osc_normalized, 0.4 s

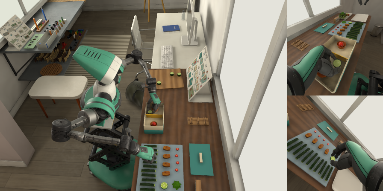R 364 -453 1057, 0 0 -100, 98 18 0, 11, tips 15 33 125, 24 60 125, 6 60 125, -10 40 66, -21 39 60. L 339 16 940, -36 -39 -85, -74 67 0, 16, tips 14 -24 124, 15 -68 125, 7 -43 68, -10 -41 61, -21 -40 55. Base. Camera 486 -1142 2214, -12 72 -69, 99 9 -7

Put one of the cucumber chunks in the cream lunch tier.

[0.000, 0.000, 0.000, 0.000, 0.000, 0.000, 0.75, 0.000, 0.000, 0.000, 0.000, 0.000, 0.000, 0.000, 0.000, 0.000, 0.000, 0.000, 0.000, 0.000, 0.000, 0.000, -0.007, -0.002, -0.030, 0.000, 0.000, 0.000, 0.96, 0.000, 0.000, 0.000, 0.000, 0.000, 0.000, 0.000, 0.000, 0.000, 0.000, 0.000, 0.000, 0.000, 0.000, 0.000, 0.000, 0.000, 0.000]
